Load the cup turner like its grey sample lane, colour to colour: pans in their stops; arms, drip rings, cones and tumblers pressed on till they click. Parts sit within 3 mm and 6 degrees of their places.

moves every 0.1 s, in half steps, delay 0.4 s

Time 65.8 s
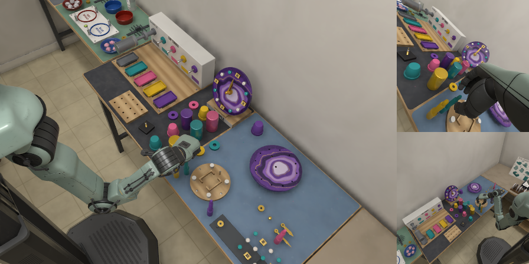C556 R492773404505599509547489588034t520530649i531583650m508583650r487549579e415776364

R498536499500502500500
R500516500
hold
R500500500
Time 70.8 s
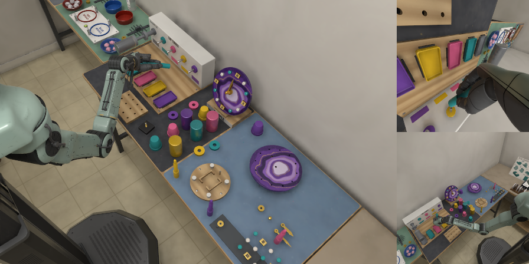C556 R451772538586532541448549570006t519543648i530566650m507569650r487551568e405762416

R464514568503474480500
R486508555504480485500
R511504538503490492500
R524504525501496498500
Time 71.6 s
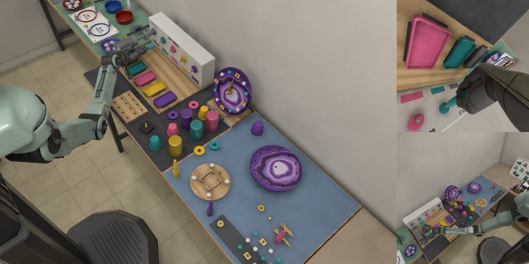C556 R436776567574506567445564554006t519543648i530566650m507569650r487551568e401752429

hold
hold
Ri498488495m500486493r500501499
R502500501500496500500
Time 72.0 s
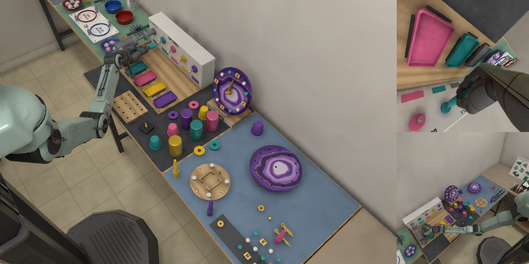C556 R437776567574506568445563554006t519543648i530566650m507569650r487551568e402752429

R505502504502490497500
R511502508504488495500
R519500512
R526498519
R531500526
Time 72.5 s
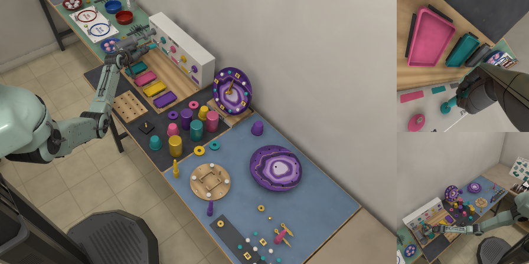C556 R437776568571505570444564553006t519543648i531565650m508569650r487552567e403752429

R540496530m499488494
R538502529
R529502522
R522498517
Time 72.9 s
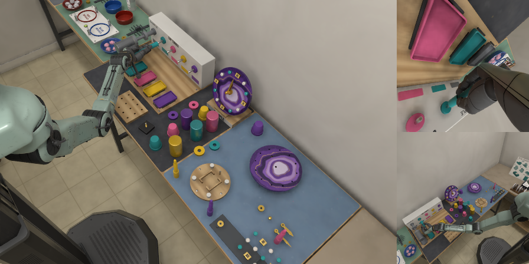C556 R441776572569503572443564552005t519543648i531565650m508570651r487552567e405749432

R526500522
hold
R524500521
hold
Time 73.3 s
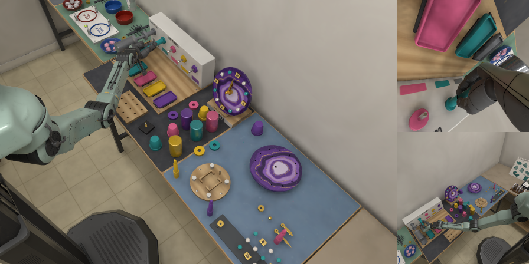C556 R446777575569504572443564551005t518543648i531564650m507569650r487552567e408743437

R526500519
hold
hold
R516500512
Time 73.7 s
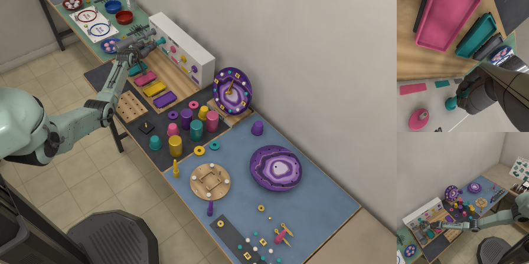C556 R446777575569504572443564551005t518543648i531564650m507569650r487552567e408743437

R508500503
R501500498
R500500497
R497500498
hold
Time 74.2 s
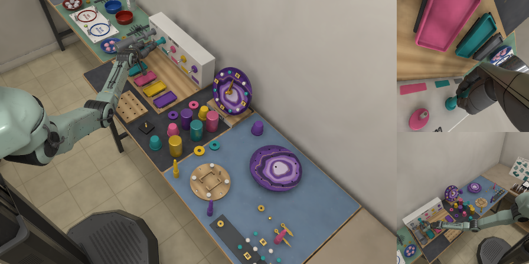C556 R446777575569503572443564551005t518543648i531565650m507569650r487552567e408745436

R500500497500498500500
hold
hold
Rt503515495i498491497m500490495
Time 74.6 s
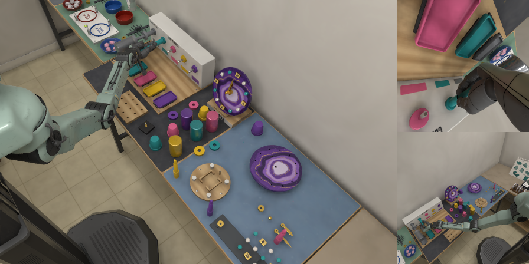C556 R446776575569504572443564552005t518543648i531565650m507570651r487552567e408745436

Rt501505499i499497499m500497499
Rt500499500i500501500m500501500
hold
Ri500501500m500502500
Rt500500499m500502500
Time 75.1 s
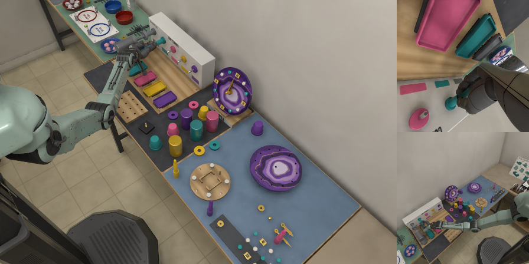C556 R446776575568504573442564551005t518543648i531565650m507570651r487552567e408745435

Rt500498500i500503500m500503500
R501500498t501493500i500509499m500506500r500498504
Rt501488501i501516499m500509500r500497507
Ri499513500m501509500r500498509
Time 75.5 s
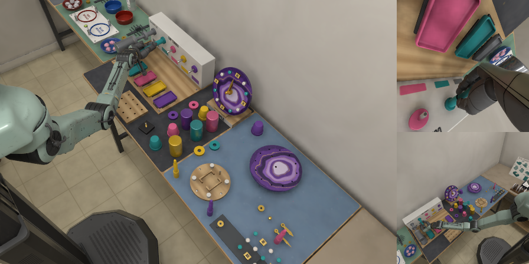C556 R445776575568504573442564551010t518541648i532567650m507572651r487552567e408745435

R500500500500502500500t501495500m501506499r500499507
Rm501502499r500499505
R497500498r500500503
R482500484r500500502
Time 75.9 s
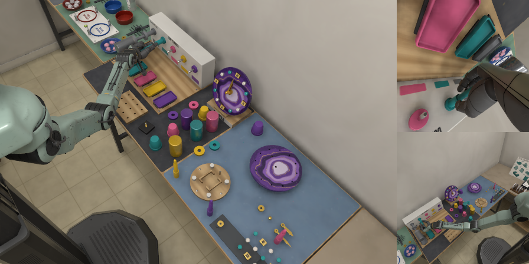C556 R445777574568504573442564551031t519530649i532581649m507581651r487549574e408746435

R461498468500498500500
R439498452
R425498439500500500500
R437494431500506503500
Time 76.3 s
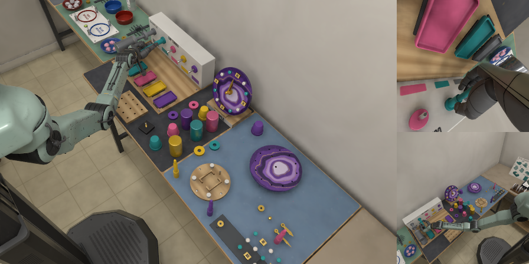C556 R445777574569504572443564551034t519530648i531583650m508583650r487549579e407746435

R461488426500512507500
R505482416500522513500
R547476408500532520500
R581474405500540523500
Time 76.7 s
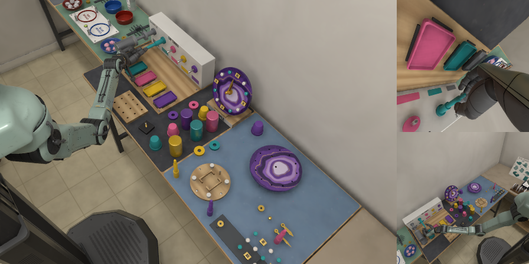C556 R430776560569505572442563551034t519529648i531583650m508583650r487549579e400759421

R599476407499544524500
R608480409501546526500
R611482408504548525500
R611484408504548525500
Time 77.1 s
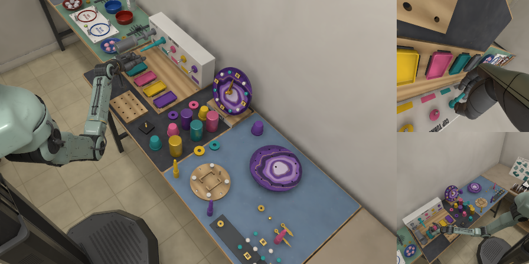C556 R438772540581515556446556563034t519529648i531583650m508583650r487549579e400766409

R609486407505548524500
R609488404508550523500
R609490401509552524500
R607492400509554524500
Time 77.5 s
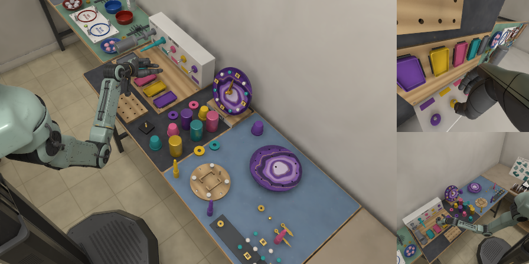C556 R462769518591532528460545580034t520529648i531583650m508583650r487549579e405768405

R604492398510554523500
R602492394512554521500
R600492390514556521500
R598494389516558519500
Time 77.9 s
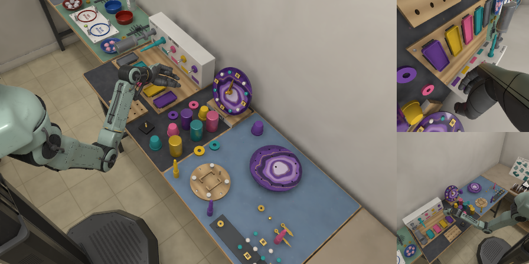C556 R485767495588548496485534593034t520529648i531583650m508583650r487549579e413768402

R597492387517558518500
R593492385518560516500
R591494381519562514500
R591492378520562513500
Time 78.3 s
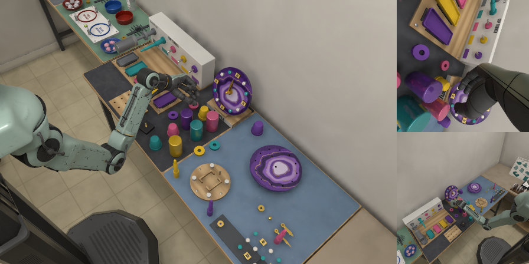C556 R505767470571563469520523595034t520529648i531583650m508583650r487549579e422767400

R588492376523562510500
R586492375524562508500
R583492372524564505500
R581490371523564502500
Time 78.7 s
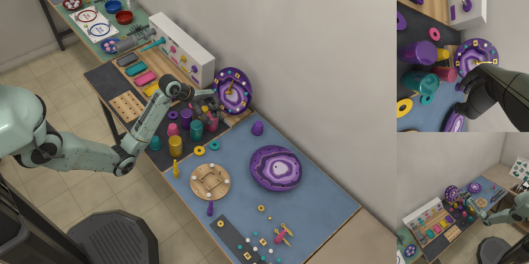C556 R524766443544577454558514580034t520529648i531583650m508583650r487549579e433764396

R581490368524562501500
R579488367525562496500
R576488365522562494500
R572486364522560491500
